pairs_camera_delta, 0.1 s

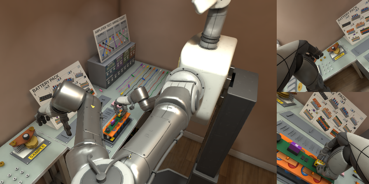R -117 134 1276, -13 76 64, -88 -38 27, 11, tips 16 36 134, 26 64 136, 8 64 135, -11 46 60. L -306 127 764, -6 78 62, 89 33 -33, 104, tips 9 10 133, 25 -112 135, 7 -113 135, -11 -113 131. Base. Camera 1013, 5 -78 -62

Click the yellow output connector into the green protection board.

R: position x=+1 y=-17 z=-11 rotation rx=+0.0 ry=+0.0 rz=+0.0 grip=+5 thumb thumb_x=-1 thumb_y=-3 thumb_z=+0 index index_x=+0 index_y=+5 index_z=+0 middle middle_x=+0 middle_y=+4 middle_z=+0 ring ring_x=+0 ring_y=+0 ring_z=+1 | L: position x=+0 y=+0 z=+0 | base forward=+0 left=+0 turn_left=+0.0
